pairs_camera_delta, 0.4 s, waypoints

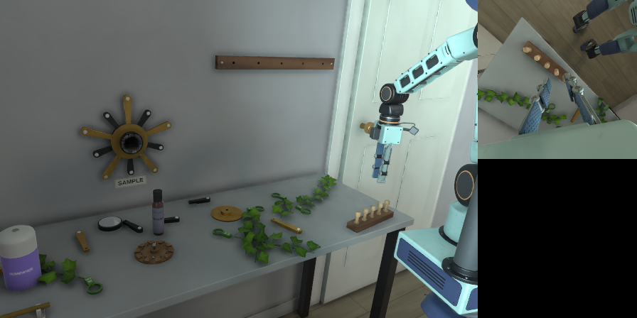R 487 54 1244, -5 94 33, 1 33 -94, 35. Base. Camera 635, 5 -94 -32

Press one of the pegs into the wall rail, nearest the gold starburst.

position x=-39 y=+21 z=-9 rotation rx=+0.8 ry=-16.5 rz=-5.8
